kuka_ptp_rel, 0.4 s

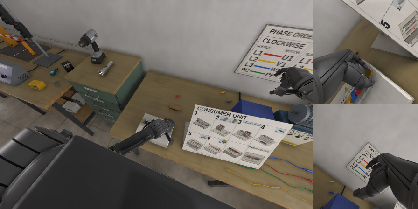R joints 73 69 -71 119 32 -57 64, 584 -275 1192, 46 0 -89, 89 0 46, 42, tips 13 2 104, 13 77 105, 5 37 63, -8 34 56, -18 33 50. L joints -3 17 -36 113 -2 -66 24, 397 56 856, 0 0 -100, -95 31 0, 17, tips 13 -19 104, 12 -60 105, 5 -37 61, -8 -34 55, -18 -33 49. Torso joints 848. Base. Head 22 55. Camera 120 26 1507, 53 22 -82, 37 -93 0

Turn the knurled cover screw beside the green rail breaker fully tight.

R: GRIP(41.6)
L: PTP_REL {A1 -1.19, A2 -2.01, A3 0.65, A4 -0.15, A5 -3.68, A6 -0.72, A7 2.98}
L: GRIP(15.9)
L: SET_middle({middle_x 0.1, middle_y 0.2, middle_z 0.9})
